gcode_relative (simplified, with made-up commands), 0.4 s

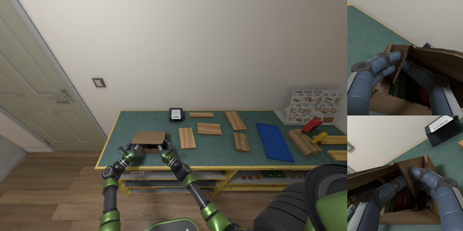R 587 -12 113, 98 14 -16, 4 -86 -51, 3, tips 0 -2 143, 12 14 147, -12 23 145. L 620 170 113, 95 -27 -15, -17 -86 49, 1, tips 0 0 142, 12 -14 147, -12 -23 145. Base. Camera 113 -11 840, 70 -10 -71, -15 -99 0

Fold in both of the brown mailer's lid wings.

T1 G91 G1 X-29.1 Y-3.5 Z1.9 A-12.6 B-1.2 C-1.3 S12.0
T1 M100 (thumb) 0.0 -8.0 1.2
T1 M100 (index) 0.0 10.4 0.7
T1 M100 (middle) 0.0 5.4 0.2
T2 G91 G1 X-26.4 Y15.0 Z1.8 A11.3 B-2.7 C-5.4 S10.1
T2 M100 (thumb) 0.0 7.1 1.2
T2 M100 (index) 0.0 -10.8 0.8
T2 M100 (middle) 0.0 -5.9 0.6
